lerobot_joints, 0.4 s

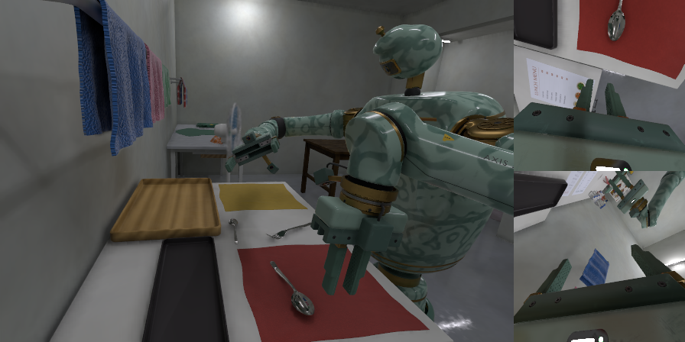R joints 88 43 -88 111 -8 7 -67, 517 18 246, 29 96 -4, -84 28 47, 110. L joints 77 70 -58 117 124 -121 -5, 450 352 138, 13 0 -99, -99 -1 -13, 24. Torso joints 298. Base. Camera 652 645 386, -23 -94 -26, -97 22 6
{"right_j1.pos": 88.2, "right_j2.pos": 43.4, "right_j3.pos": -88.3, "right_j4.pos": 110.6, "right_j5.pos": -7.5, "right_j6.pos": 6.7, "right_j7.pos": -67.5, "right_grip.pos": 100, "left_j1.pos": 76.8, "left_j2.pos": 70.1, "left_j3.pos": -58.4, "left_j4.pos": 116.6, "left_j5.pos": 123.9, "left_j6.pos": -120.6, "left_j7.pos": -4.9, "left_grip.pos": 21, "t1.pos": 297.5, "forward.pos": 0.0, "left.pos": 0.0, "turn_left.pos": 0.0}

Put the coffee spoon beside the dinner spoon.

{"right_j1.pos": 84.8, "right_j2.pos": 35.4, "right_j3.pos": -86.1, "right_j4.pos": 103.7, "right_j5.pos": 27.6, "right_j6.pos": -20.8, "right_j7.pos": -43.6, "right_grip.pos": 100, "left_j1.pos": 76.6, "left_j2.pos": 70.1, "left_j3.pos": -58.4, "left_j4.pos": 116.6, "left_j5.pos": 123.7, "left_j6.pos": -120.4, "left_j7.pos": -5.1, "left_grip.pos": 21, "t1.pos": 298.6, "forward.pos": 0.0, "left.pos": 0.0, "turn_left.pos": 0.0}
